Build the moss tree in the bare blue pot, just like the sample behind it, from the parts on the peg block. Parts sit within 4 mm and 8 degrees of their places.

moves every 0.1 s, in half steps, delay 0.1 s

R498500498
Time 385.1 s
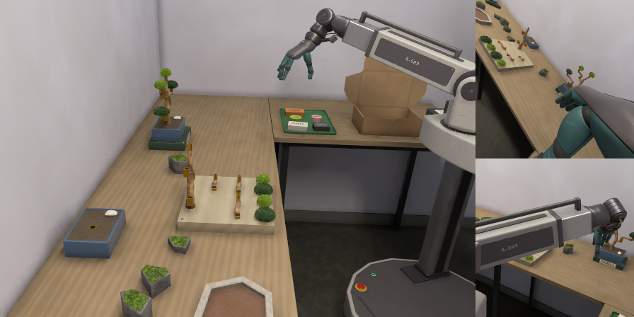C525 R560594632499600500405500470093t515490622i521603619m504605623r487605619l472601598e603550628

Rm500499500
Ri498500500m500485501r500493502l500498501
Ri496500500m500461494r500464501l501481507
Ri495500500m501442477r501442485l504457503
Rm502448466r503438464l509439482
Rm502469470r504460461l509451468
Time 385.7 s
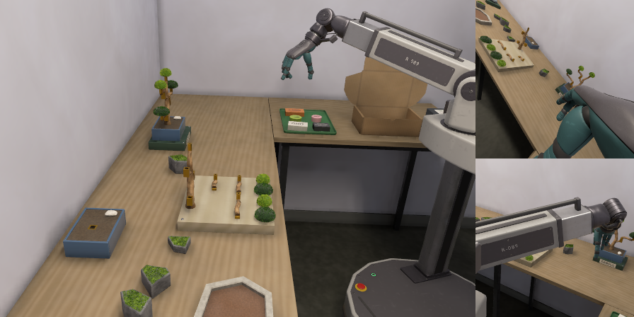C525 R560594632499600500405499470071t515490622i517603619m505548605r488548608l475560602e603550628

Ri499500500r503483471
Rm501497493r501496487l503492483
Rl502498494
R498494500r500499498
R498480500r500499498l501500498e500480500
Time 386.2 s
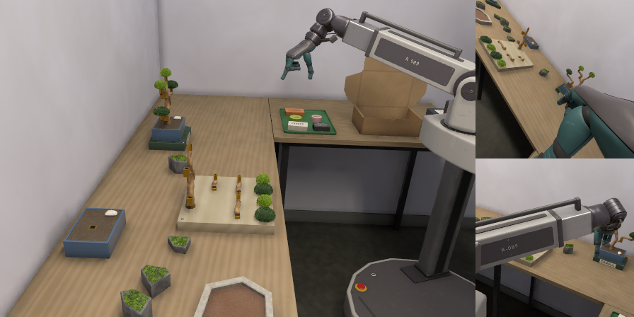C525 R560594632499600500405500470065t515490622i516603619m506537587r491532580l481533572e603550628

R498464498l501500499e500464500
R498454498r500500499e500454500
R498454498e500454500
R498456498e500456500
R498464498e500462500
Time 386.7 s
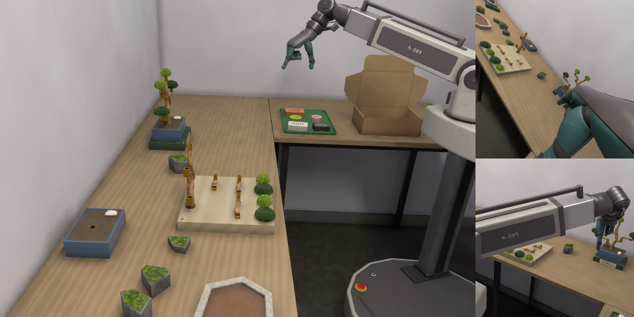C525 R560583632499600500405500470065t515490622i516603619m506537587r491531578l482532571e603541628

R498480498
hold
hold
hold
hold
hold
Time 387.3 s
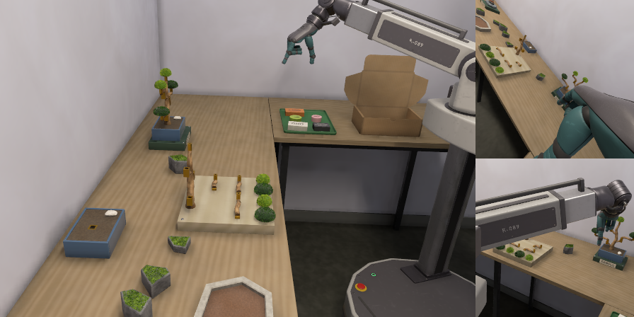C525 R560580632499600500405500470065t515490622i516603619m506537587r491531578l482532571e603536628

B504500498
B515500492
B529501484
B541501477
B550500471
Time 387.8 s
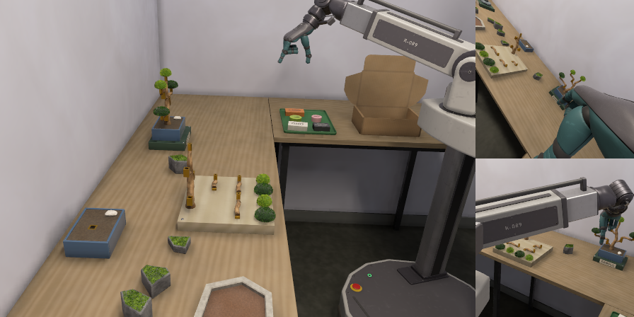C525 R553580635499600500403499474065t515490622i516603619m506537587r491531578l482532571e595536628

B556500468
B557500468
B555500469
B549500472
B540500477
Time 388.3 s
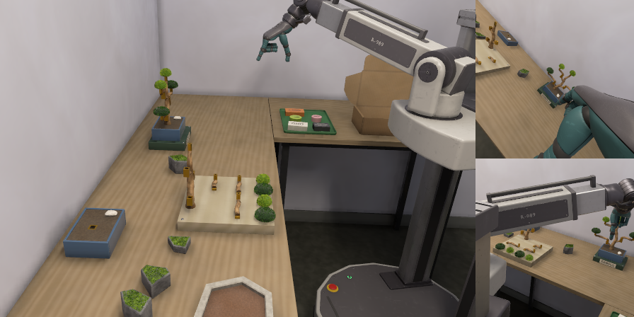C525 R534580643500600500401500485065t515490622i516603619m506537587r491531578l482532571e577536632

B527500484
B513500492
hold
hold
hold
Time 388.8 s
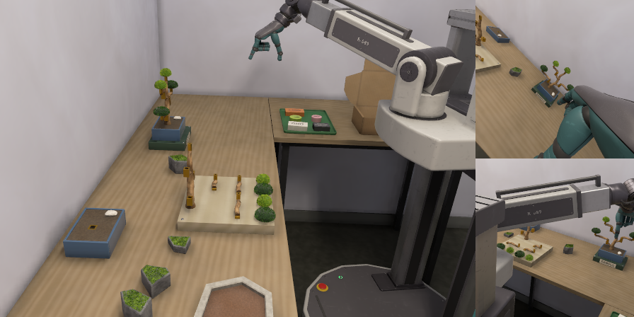C525 R531579646499600500401499488065t515490622i516603619m506537587r491531578l482532571e572536633

hold
R490486482500500496500t500501500i500499500
R483476462500502494500t500505500i500496501
R475484432500504490500t500508500i500493502
R468498411498504486500t500510500i499491503
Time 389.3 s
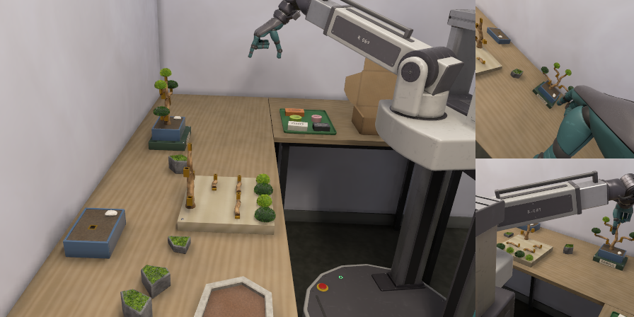C525 R528576638504600500401504490059t515494622i516600620m506537587r491531578l482532571e569532626

R464512401498504486500t500511500
R464520403498504486500t500511500i500494501
R466526403498504486500t500511500i500494501
R466530405498506486500t500510500i500492501
R466534405500506486500t500507500i500492501
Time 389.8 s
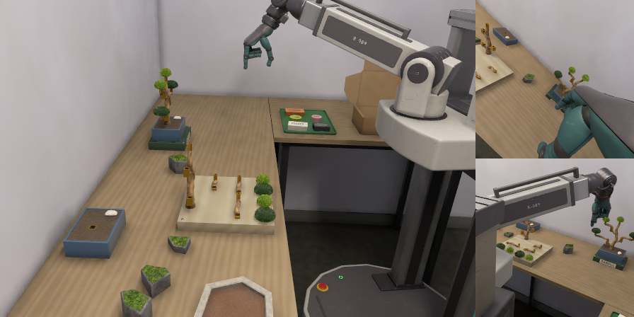C525 R521581614516599499401516494039t515509622i515590622m506537587r491531578l482532571e560534608

R466538405500504488500t500505500i500491501
R468540407500504490500t500504500i500490501
R470542409500504490500t500504500i500489500
R470544409500504490500t500505500i500490500
R470544409502506490500t500506500i500494500
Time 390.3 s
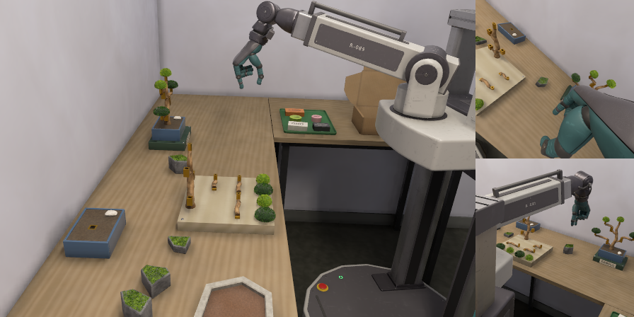C525 R513593586528596498404528499022t515518622i515573623m506537587r491531578l482532571e547543582

R474546408502506492500t500506500i500494500
R476548410502504494500t500506500i500494500
R476550410502504494500t500503500
R478550410502506494500t500504500i500498500
R480550410t500505500
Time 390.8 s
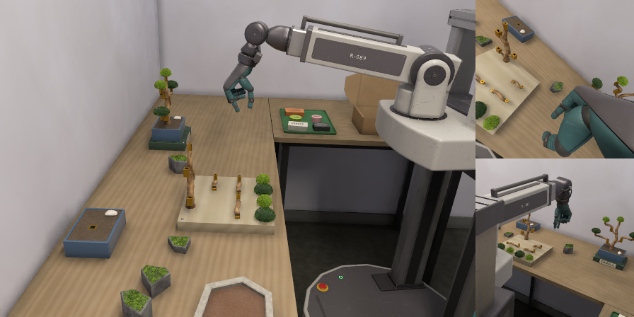C525 R507606561535594499406535504011t515525622i515566623m506537587r491531578l482532571e540553560

R482550410500506500500t500508498i501492499m500499499r500500498l501500499
R486550410502506500500t500501500i499500500m499500500r500500499l501500500
R488550410502506502500t500501500i500501500
R490550410502506504500
R492550410502506506500
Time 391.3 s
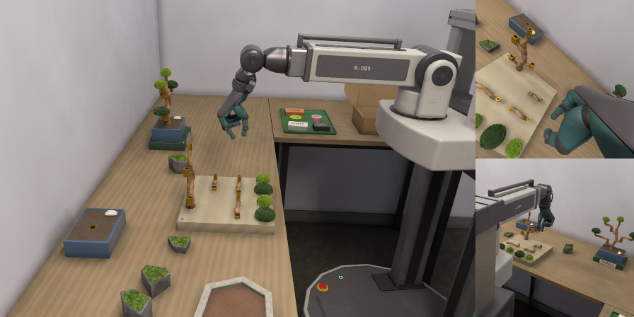C525 R504619538535594500407534510006t515529622i515564622m506536587r491531578l482532570e537561543

R494552410502506508500m501500500
R498552410502506510500
R500552410502506512500
R502554412502506514500
R504558416500506514500
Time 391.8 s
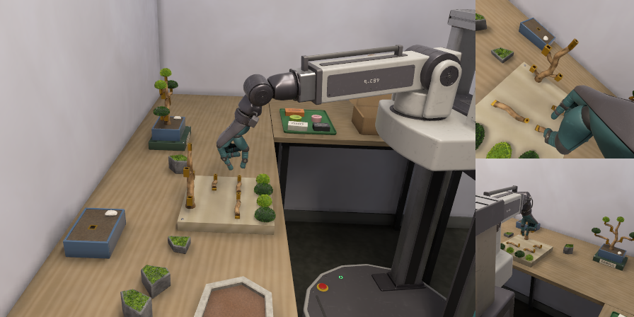C525 R503635511525597501404525517006t515530622i516565623m507537587r491531578l482532570e542576517

R507558424500504512500
R505554446500504510500
R503544470500502506500
R502526488
hold
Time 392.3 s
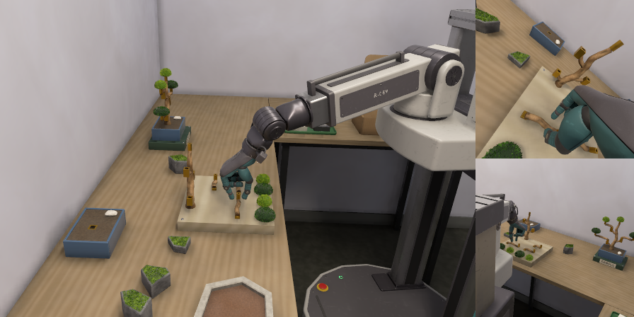C525 R505647498518598501403517519006t515530622i516565623m507537587r491531578l482532570e545587506

hold
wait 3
R496500504
hold
hold
hold
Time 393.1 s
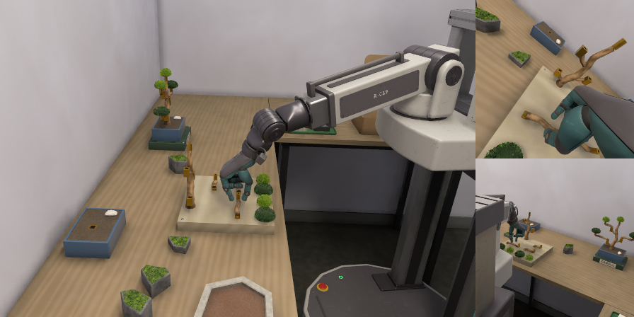C525 R505647498518598501403518519006t515530622i516565623m507537587r491531578l482532570e545588506

R502512502500500502500
R504522502
R504526502
R502524502
R500516502
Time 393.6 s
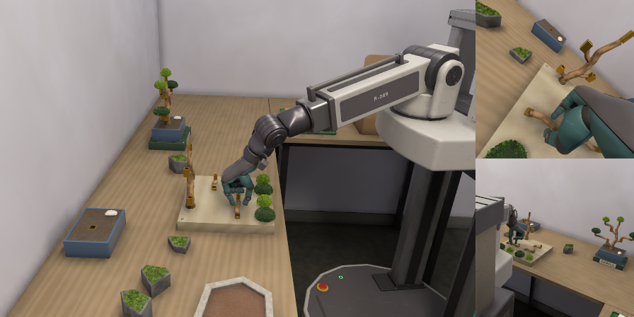C525 R506652499517599501403517519006t515530622i516565623m507537587r491531578l482532570e547592506

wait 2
Rt500502500i500502500
Rt500505500i500499500
Rt500505500
Rt500505500i499500500
Rt500504500i500498500
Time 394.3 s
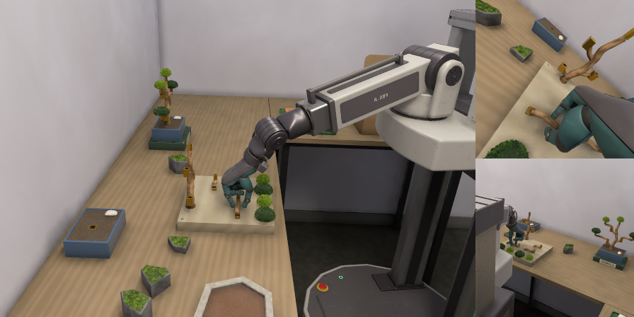C525 R506653499517599501403516519002t515534622i516565623m507537587r491531578l482532570e547592506

Rt499504500i500498500
Rt499504500
Rt500504500i501496499
Rt500499500i501495499
Rt502512495i502488497m500499498r500500498l501500499
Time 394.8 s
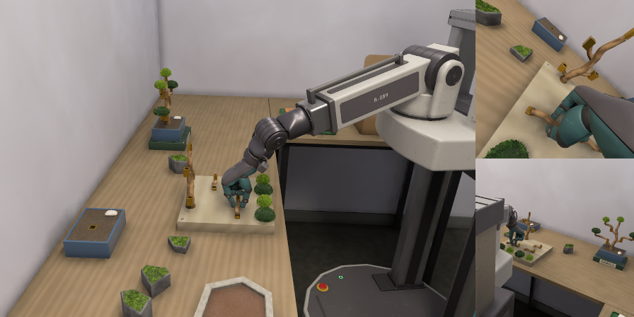C525 R506653499517599501403517519000t515538623i516563622m507537587r491531578l482532570e547592506

Rt504525487i504476492m500498496r500499496l501499497
Rt505535479i506467485m500498496l502499496
Rt505533480m500498496r500499496l502499496
Rt505531481i505467485m500498496r500499496l502500496
Rt505531482m500498496r500499496l501499496
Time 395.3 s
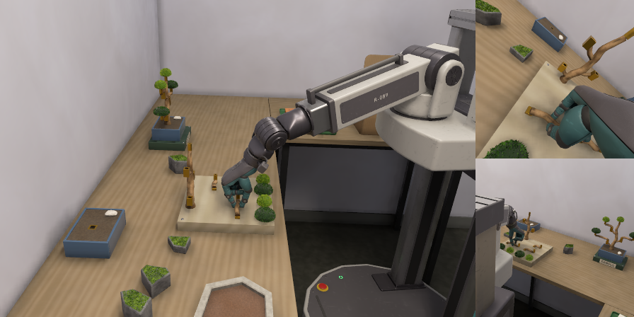C525 R506653499517599501403517519000t515540621i516561622m506535583r492530573l483531565e547592506

Rm500498496r500499496l501499496
Rm500499496r500499496l501499496
R498500502498500500500m500499496r500499496l501500497
R498498504490500500500m500499496r500499496l501500498
R498496506480500500500m500499496r500499496l500501498
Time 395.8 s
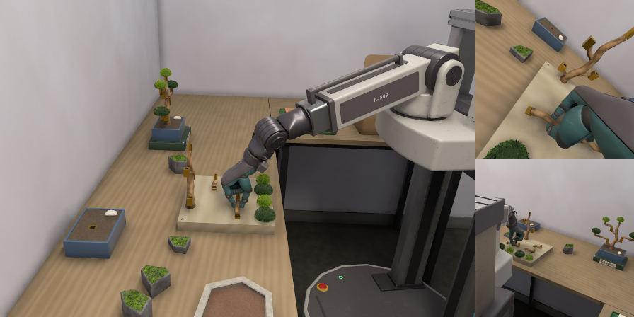C525 R506653499517599498403517519000t515540621i516561622m506534579r492529568l483530559e547592507

R498494506480500502500m500499496r500500496
R500492504486500500500m501499496l500501499
R500490504492500500500m501499496r500500497l500501499
R498490504m500499496r500500497
R498484502502500500500m500499496l501500500
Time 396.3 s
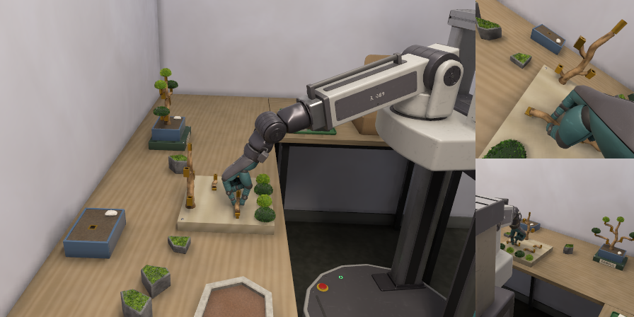C525 R506651499516598487403518517000t515540621i516561622m507533573r492528564l483531557e548591513

R498476500506496500500
R492470496506482502500
R486468490504464504500
R480464486504446504500
R476464484504436506500
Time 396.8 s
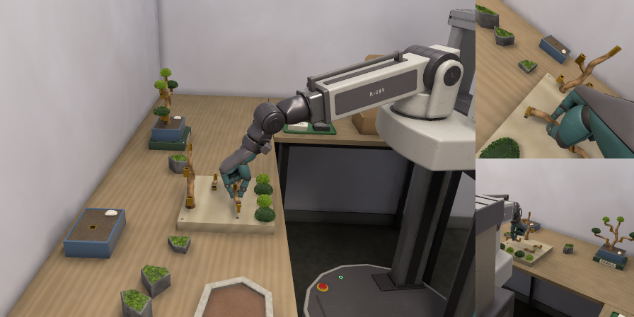C525 R504644498516599495401516499000t515540621i516561622m507532571r492528564l483531556e547586512

R472466485502432508500
R474470484502430508500
R474472484502430508500
R474472484500430508500
R472474487500430510500
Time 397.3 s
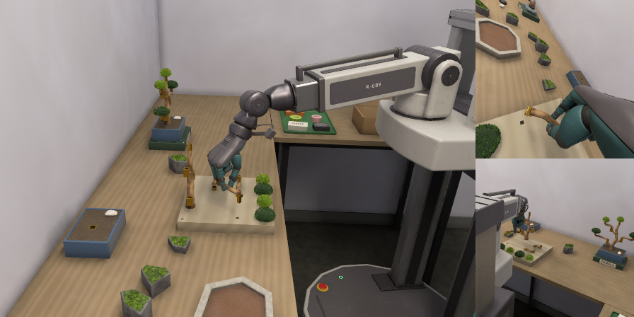C525 R497635493508599507421510440000t515540621i516561622m507532571r492528564l483531556e537580516

R472476487500430512500
R474480486500430514500
R474482486502432516500
R474484488502432516500
R476486488502432516500
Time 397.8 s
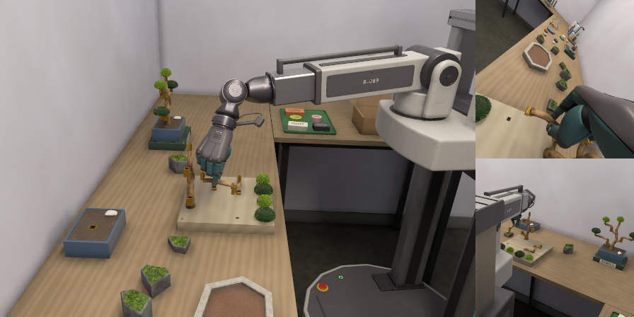C525 R488629489487599508479505402000t515540621i516561622m507532571r492528564l483531556e521575518

R476488490502432518500
R476490492502432520500
R478494494504432520500
R478496494504434522500
R478498494504434522500
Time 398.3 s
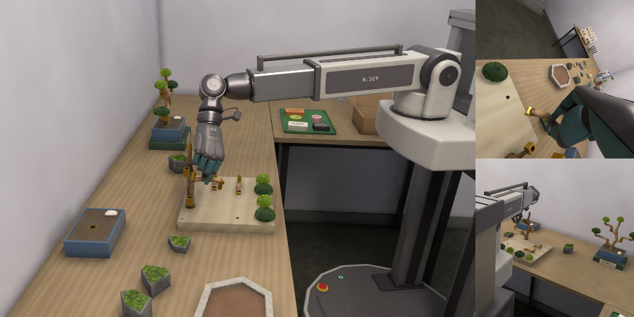C525 R482626486467594497540511409000t515540621i516561622m507532571r492528564l483531556e508573517

R480502496504434524500
R480506496506436526500
R482508498506436526500
R482510498509438528500
R484512500509444530500
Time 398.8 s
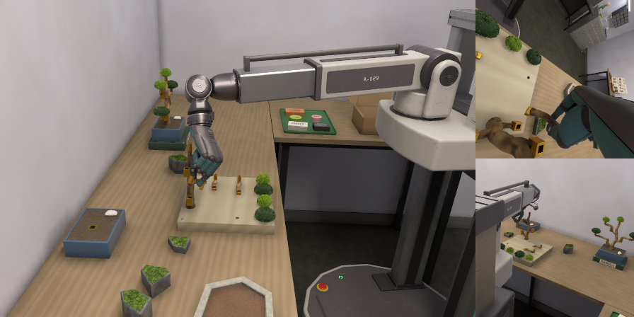C525 R476627484453585477580531448000t515540621i516561622m507532571r492528564l483531556e500573513

R486516500506456526500
R490516502504468518500
R494510502502484508500
R498502502500496502500
hold
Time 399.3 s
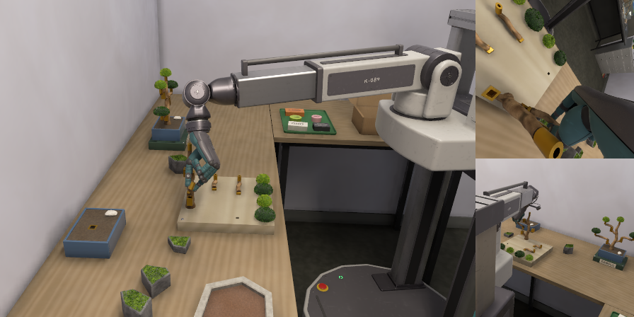C525 R474630483448579467585544470000t515540621i516561622m507532571r492528564l483531556e500575511

R500500502500500500500
hold
R500504500
R502506498500502498500
R502508498
R500508500498502498500
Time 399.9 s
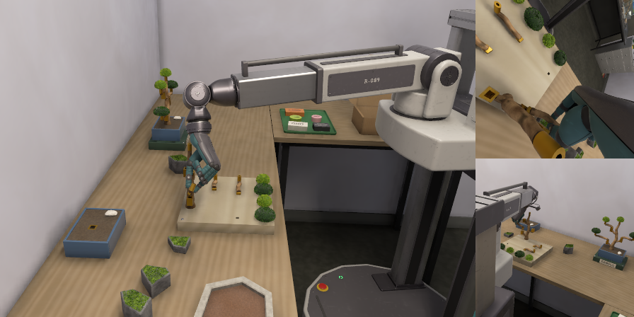C525 R475631483448579468585543470000t515540621i516561622m507532571r492528564l483531556e500576510

R500506502
R500504502
R500504504
R502504504
R502502504502500496500t506531482m500500499
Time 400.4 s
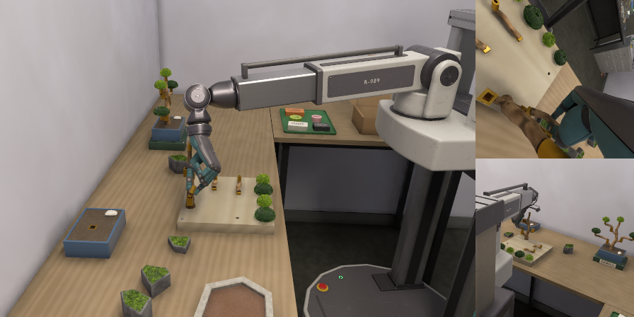C525 R475633483448579467585542469000t515540621i516561622m507532571r492528564l483531556e500577511

R500500502506500494500
R494502498510500488500
R490502496512500482500
R488502494514500478500
R488504494514500478500
